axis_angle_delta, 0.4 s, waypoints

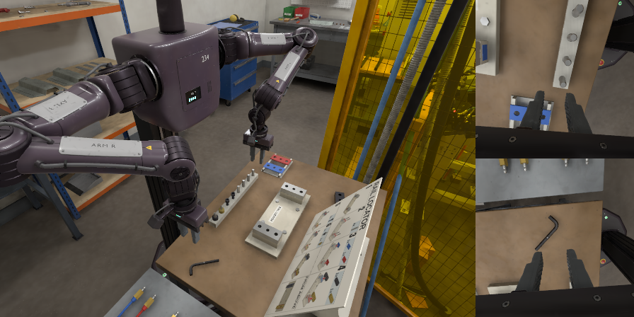R 301 -286 157, 0 1 -100, -100 -2 0, 32. L 263 168 114, 0 0 -100, -99 -11 0, 28. Base. Camera 658 -590 772, -43 67 -61, 84 54 0

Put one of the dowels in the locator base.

right position: 0.0 0.1 0.1; rotation: 0.51 -0.52 -0.68 0.1
left position: -1.5 -0.3 -3.4; rotation: -0.02 -0.02 -1.00 5.3
base: 0.0 0.0 0.0
